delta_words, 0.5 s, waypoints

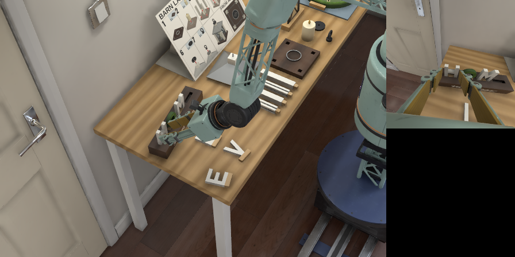R -179 1446 1105, -69 66 30, 42 3 91, 57. Base. Camera 2334, -6 79 61, 100 7 0

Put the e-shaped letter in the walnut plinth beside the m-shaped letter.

R right 39 up 1 near 38 tipnear 27 ccw 3 tipright 22 open 10 B500500500
